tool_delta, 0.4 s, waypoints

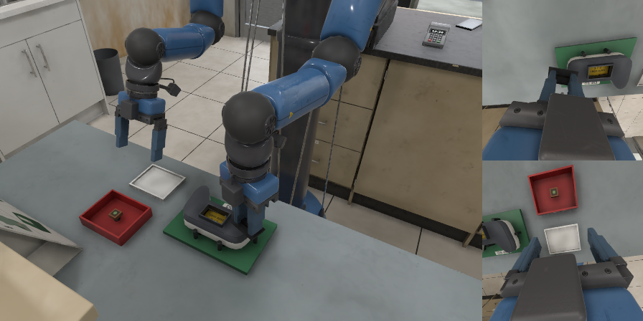R -234 486 628, -17 94 -30, -87 0 49, 94. L 12 493 419, 1 100 0, -67 1 74, 27. Base. Camera 1472, 0 64 77, 100 0 0

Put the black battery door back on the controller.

R500500500 L509574505499500471473 B500500500
